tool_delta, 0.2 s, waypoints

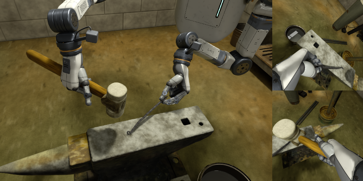R -107 453 440, 49 84 25, -40 47 -79, 0, tips 64 96 78, 21 34 77, 5 31 63, -11 29 57, -27 32 62. L 129 503 459, -74 47 -48, -67 -60 44, 0, tips 14 -40 124, 23 -52 125, 7 -54 126, -10 -43 56, -22 -41 51. Camera 539, 4 71 70, 100 -6 0

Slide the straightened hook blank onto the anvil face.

R502498495499504497500t499499502i500497489m500503494r499503493l500501497 L501503504486499473501t503483493i498508496m499509495r500500500l500500500
